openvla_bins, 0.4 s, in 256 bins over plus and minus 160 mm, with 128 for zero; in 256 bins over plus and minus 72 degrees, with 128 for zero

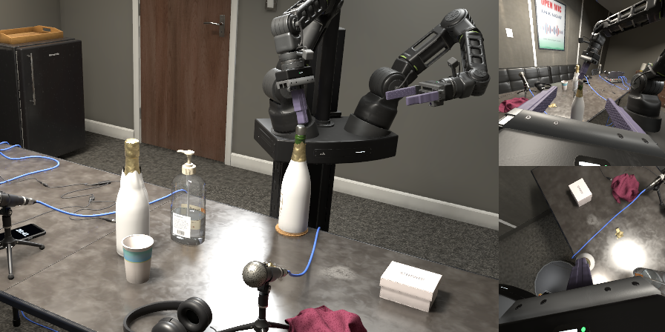R 152 -133 1736, 19 98 10, -70 21 -68, 0. L 446 -202 1810, -95 21 -22, -27 -24 93, 110. Camera 811, 5 -94 -34

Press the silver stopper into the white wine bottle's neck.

128 135 131 128 128 128 1 128 128 128 128 128 128 255
